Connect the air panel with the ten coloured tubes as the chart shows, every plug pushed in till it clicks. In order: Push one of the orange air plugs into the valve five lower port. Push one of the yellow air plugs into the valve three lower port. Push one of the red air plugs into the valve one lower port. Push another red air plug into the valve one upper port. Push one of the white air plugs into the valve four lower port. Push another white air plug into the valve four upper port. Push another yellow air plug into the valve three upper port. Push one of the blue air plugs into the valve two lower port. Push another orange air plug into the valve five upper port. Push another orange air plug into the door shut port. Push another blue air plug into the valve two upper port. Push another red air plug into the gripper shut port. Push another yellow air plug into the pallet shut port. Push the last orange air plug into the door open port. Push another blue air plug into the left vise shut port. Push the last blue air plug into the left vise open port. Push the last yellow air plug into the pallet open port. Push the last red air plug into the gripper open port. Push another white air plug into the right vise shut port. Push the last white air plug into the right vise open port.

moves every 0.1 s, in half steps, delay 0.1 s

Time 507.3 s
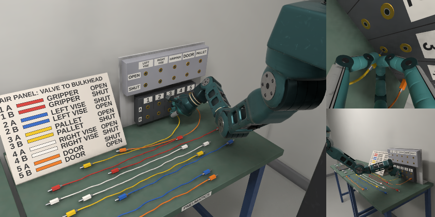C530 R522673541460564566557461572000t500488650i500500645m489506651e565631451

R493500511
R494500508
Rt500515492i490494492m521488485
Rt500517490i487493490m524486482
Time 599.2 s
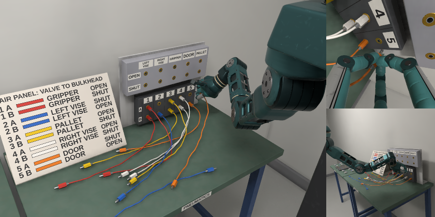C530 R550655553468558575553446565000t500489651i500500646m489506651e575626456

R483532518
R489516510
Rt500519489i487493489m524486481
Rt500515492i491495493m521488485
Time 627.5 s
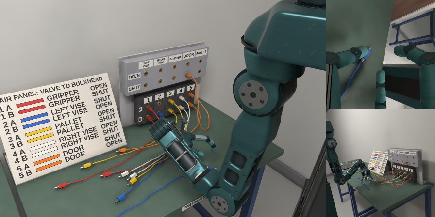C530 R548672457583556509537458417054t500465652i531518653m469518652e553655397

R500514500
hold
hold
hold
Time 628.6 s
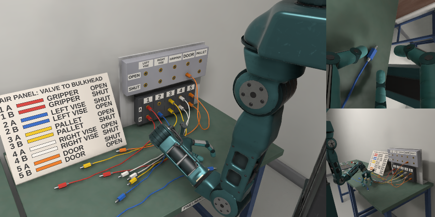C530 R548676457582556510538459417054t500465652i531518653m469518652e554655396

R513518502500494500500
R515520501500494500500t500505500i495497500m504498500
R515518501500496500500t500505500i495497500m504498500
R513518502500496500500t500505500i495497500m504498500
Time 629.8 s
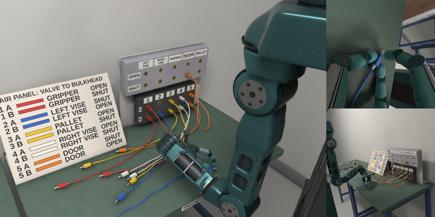C530 R552683458582555513541458419016t500484652i514508653m485509651e559655392

R503518501t500503499i494497497m503498499
Rt500513494i484490489m515491492
Rt500522488i475485479m525485483
Rt500524486i477487480m528484480
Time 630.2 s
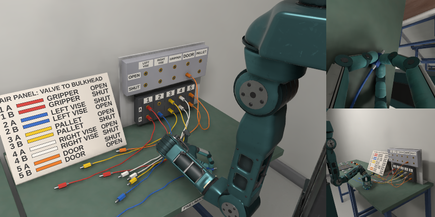C530 R552684458582555514541458419007t500486651i505503648m486508650e559655392

hold
hold
R496484499499500503500i479488482
R490452501499498503500
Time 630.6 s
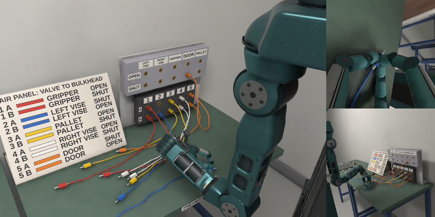C530 R552683458582555514541458419003t500488651i503502647m488507650e559655392

R485428513500486500500t500520487i483490486m526485480
R478422524500472500500t500517491i489493492m520488486
R472432537498456501500t500515492i491495494m518490488
R468442550498442501500
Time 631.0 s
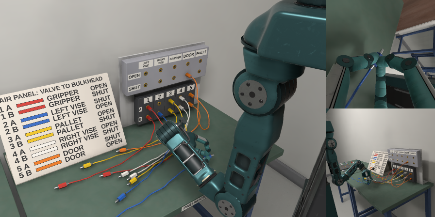C530 R548669462579556525553459426000t500489650i500500645m489507650e557655393

R469448559498436501500
R469450561498434501500
R467450561498434501500
R467448561500434500500
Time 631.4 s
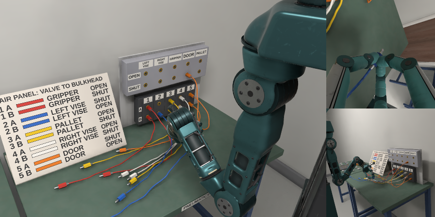C530 R541659475559558556581458458000t500488651i500500646m489507650e557655394

R468452563498434501500t500516491i489494491m520489486
R467460567498434501500t500515492i490494493m518489488
R463468575498434501500t500517491i488493491m520488486
R459478581498434501500t500519489i486492489m523487483
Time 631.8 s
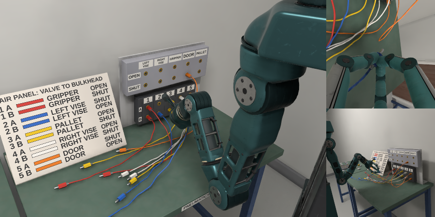C530 R534649490527559576591458500000t500488651i500500646m489507651e554654401

R457488588498434501500t500522487i483490486m526485480
R455498593498432501500t500523486i482490484m527484478
R453502595498432501500
R453504593497436503500
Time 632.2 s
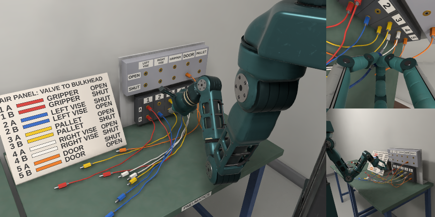C530 R524647509488560579580458543000t500489651i500500646m489507651e553651419

R455518582497448503500
R463534567498462501500
R469550548500480500500
R476558531
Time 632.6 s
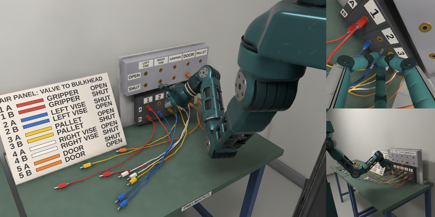C530 R515652525462561570561460568000t500489651i500500646m489507651e554642438

R482548521
R486528515
R490510509
Rt500517490i488493490m521488485
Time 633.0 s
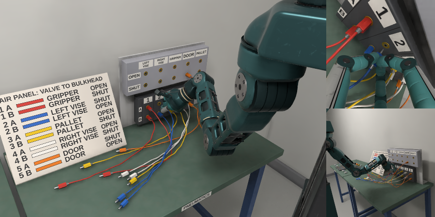C530 R511660530461561569561460569000t500489651i500500646m489507651e552641440

Rt500515491i490494492m519489487
hold
hold
hold
R498500507497502497500
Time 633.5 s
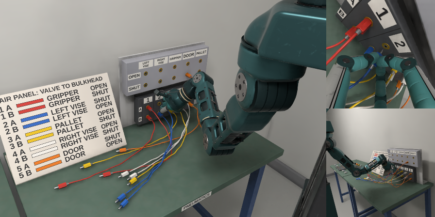C530 R511660530461561570561460569000t500489651i500500646m489507651e552640440

R494498513494504496500
R492498513494504496500
R492500513
R492500513497502499500
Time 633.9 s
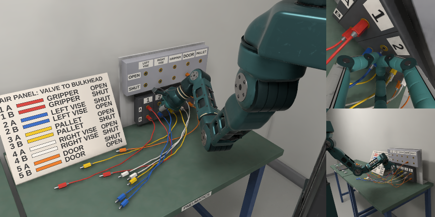C530 R510660532464564568561461569000t500489651i500500646m489507651e551638443

R493500511
R496498508
Rt500517491i489494491m520488486
R497500503t500519489i486492489m523487483
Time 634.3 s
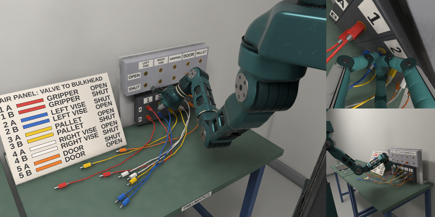C530 R509660534465565568562461568000t500489651i500500646m489507651e550637445

Rt500521487i484491486m526485480
Rt500523486i482490484m527484478
R494502506t500523485i482489483m528484477
R490502509
R489500512
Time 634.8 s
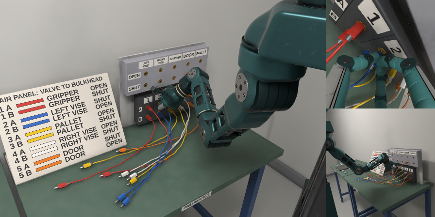C530 R509660534465565568562461568000t500489651i499500646m489507651e550637445

R489500512
R490502514
R489502516
R485502520
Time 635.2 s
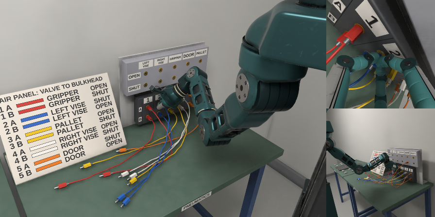C530 R508660535465565568562462569000t500489651i499499645m489506651e549635446

R484502522
R484504522
R486504521
R485504520
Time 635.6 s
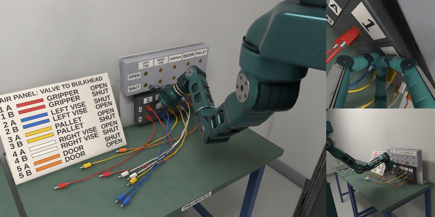C530 R507660536466565567562462569001t500489650i499499645m489507651e548634448

Ri483490485
hold
hold
R493506511i485491486m527485478
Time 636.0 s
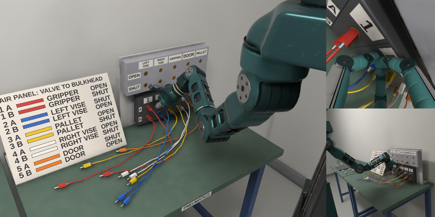C530 R507660537465565568562462569002t500488651i497498644m489506650e548634448

R497506505t500513492i495497495m517490487
R500506500t500493499i516509505m497502498
R503506495t500479502i530518508m482510502
R507504489t500478503i534520509m481511503
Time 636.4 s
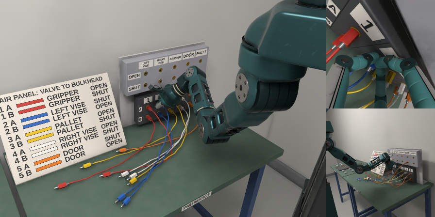C530 R507660537465564568562461568002t500487650i498499643m489506650e549635447

R510494486t500484502i536521508m484510503
R519482475t500494501i534519506m493504501
R526476456500498500500t500499500i529517503
R512474433501488502500i519511501
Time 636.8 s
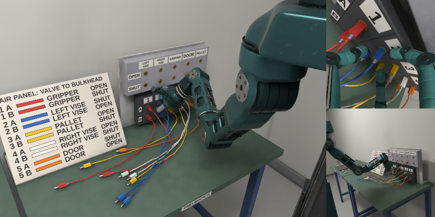C530 R510660532465564568562461568053t500465653i529517651m470517652e550638443

R489476413501478504500i498499500
R456482403504466505500i487493500
R428488402504458507500i486492500
R414494404505454509500i491495500
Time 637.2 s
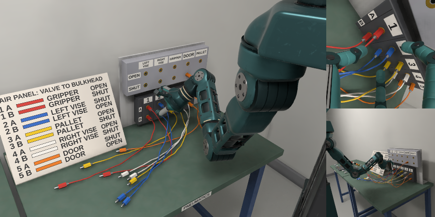C530 R507655516454562564553461576060t500465653i540523653m470517653e552643435

R411496403508456510500
R414494404508456512500
R413494402507456515500
R414498404506456513500
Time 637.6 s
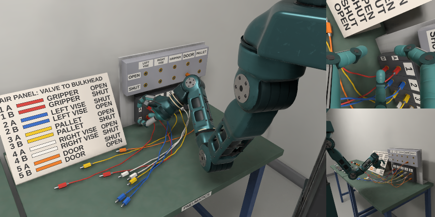C530 R488653496432555549529459587054t500465653i531518653m470517653e548647428

R415502406506456511500
R413508406505456509500
R413514406505454509500
R413518406504452507500
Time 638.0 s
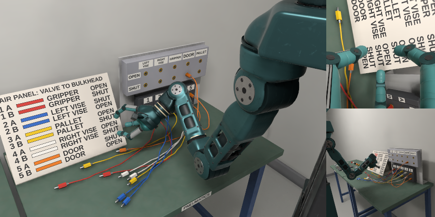C530 R469653475416547527504457590054t500465653i531518653m470517653e544648423

R413518408504452505500
R413520408506452504500
R415522412506452504500
R416532435505458503500
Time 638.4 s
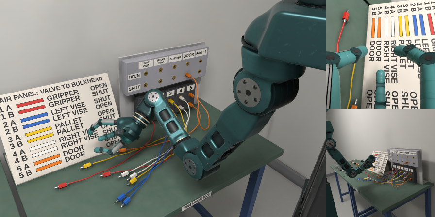C530 R450657455410543498476453585054t500465653i531518653m470517653e535646422

R422540456506464498500
R443548453504464492500
R465550444501460485500
R480554458501466479500
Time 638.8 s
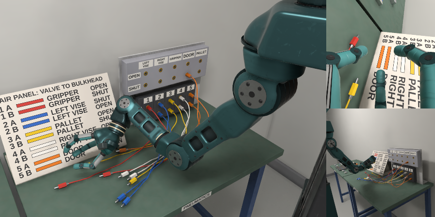C530 R434665442414544473452451573054t500465653i531518653m470517653e523640426

R487552481503478476500
R494534496503492482500
hold
R503502501
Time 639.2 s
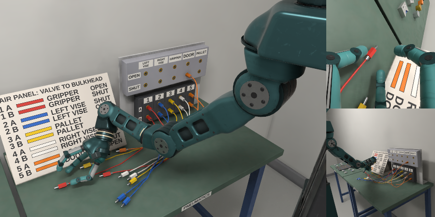C530 R431675436427555460434458562054t500465653i531518653m470517653e513632429

R502500499500500500500
hold
hold
R492508496500504500500t500503500i497498500m503499500
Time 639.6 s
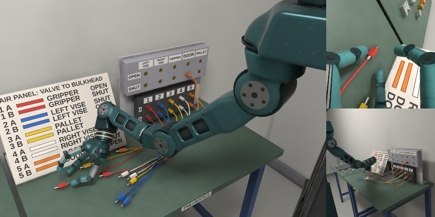C530 R431676436427556460434458562054t500465653i531518653m470517653e513632429

R486516490500508500500t500505500i495497500m504497500
R485520486500508500500t500505500i495497500
R486518488500508500500t500505500i495497500m504497500
R488518489500506500500t500505500i495497500m504497500
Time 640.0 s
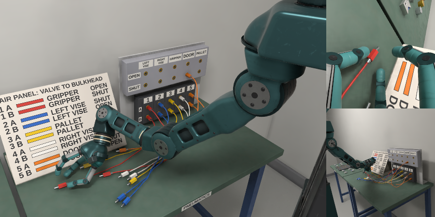C530 R429678435426556463436459565045t500470653i527515653m473516653e512633428

R491518492500504500500t500505500i495497500m504497500
R494516496t500505500i495497500m504497500
R495512497t500505500i495497500m504497500
R497510499t500505500i495497500m504497500
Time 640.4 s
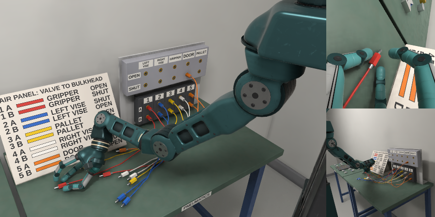C530 R427682433425556465438459567032t500476653i521512653m478513653e512633426

R497508499t500505500i495497500m504498500
R500512500t500505500i495497499m504498500
R500514500t500504500i495497499m504498500
R500516500t500499501i495497500m499501501
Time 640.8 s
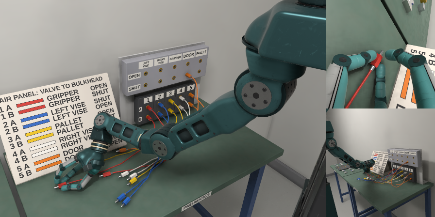C530 R426683433424555465438458567018t500483652i515509653m484509652e511632427

R499518498t500498500
Rt500504498i495497497m505497498
Rt500514494i484491489m517490491
Rt500523487i475486479m527484481
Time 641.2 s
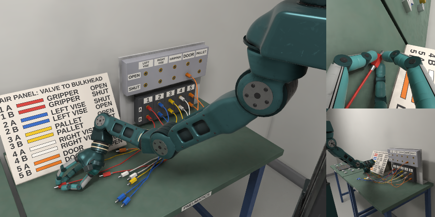C530 R426683433424555465439457567013t500484652i510506652m485508652e511632427

Rt500524486i478487481m529483478
R502516499
Ri482489485
hold
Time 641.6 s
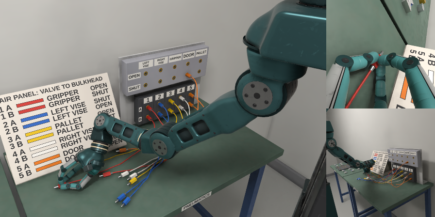C530 R426683433424554465439457567002t500488651i502501646m489507650e511632427

hold
R512490504499502498500
R524462509499504498500
R533436517499510503500
R544428526498516507500
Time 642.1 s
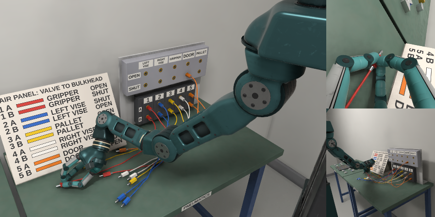C530 R428680434424555466439458568000t500489650i500500645m489506651e514635426

R565430538493530511500
R580434552490542514500
R588438557487548513500
R588438562484548509500
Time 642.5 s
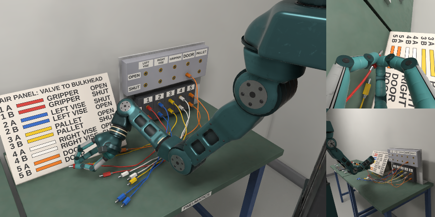C530 R440666442415549481457457580000t500489650i500500645m489506651e528644422

R588438562484546507500
R588436564484546507500
R590436563484544507500
R588438564484542507500
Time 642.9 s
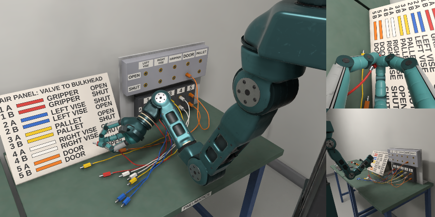C530 R459652455410543506489465593000t500489650i500500645m489506651e542649418

R588440564484542507500
R585440567484540507500
R583446574485538505500
R581452581487536504500
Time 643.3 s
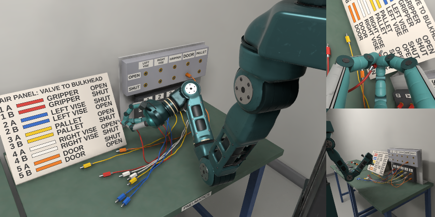C530 R478639469413541528520477595000t500489650i500500645m489506651e549650419

R577462588489532504500
R575470593490528501500
R572476598491526499500
R570476599491526499500t500515491i489494491m521487484
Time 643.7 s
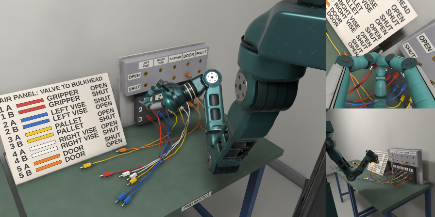C530 R495631487421542543542486590000t500489650i500500645m489506651e554647428

R568478600493524498500t500514492i490494492m520488485
R568478600492524496500t500517490i488493489m523486482
R569478602492524494500t500520488i485491487m526485480
R571478601492522494500t500521487i484491485m527484478
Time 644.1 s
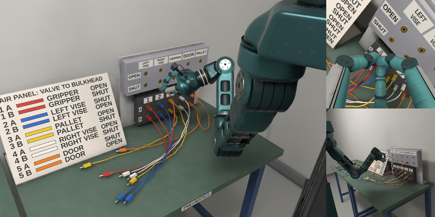C530 R511626508430547554556491582000t500489650i500500645m489506651e560640441

R571478601491520492500i484491486m527484478
R565482597491518492500m527484478
R546502584491512492500
R524526568493506492500
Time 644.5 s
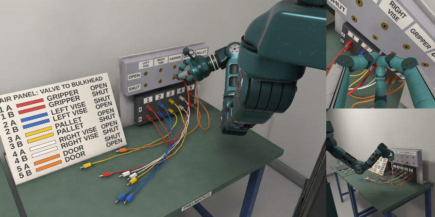C530 R526622529440553559567493574000t500489650i500500645m489506651e566628455

R503546547495502491500
R487554532498498494500
R482542521499498496500
R484524516
